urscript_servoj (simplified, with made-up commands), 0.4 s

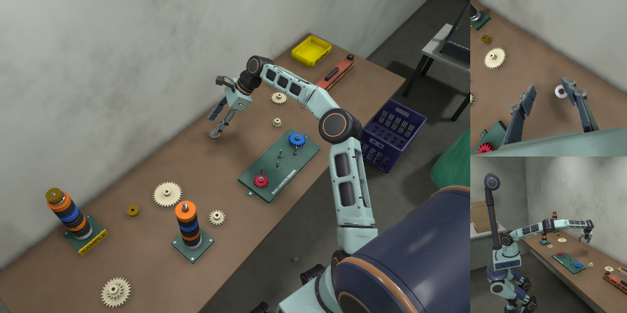R joints 35 65 53 53 -15 68 -73, 725 -21 103, 20 52 -83, 93 -37 -1, 66. Torso joints 262. Base. Camera -35 397 1071, 49 -33 -80, -55 -84 1
servoj([0.6173, 1.1301, 0.9300, 0.9176, -0.2550, 1.1782, -1.2672])
rq_move(134)
set_torso([0.262])
set_base([0.000, 0.000, 0.0000])

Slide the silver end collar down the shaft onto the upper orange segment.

servoj([0.5882, 1.2064, 0.8965, 0.7944, -0.2705, 1.2026, -1.3014])
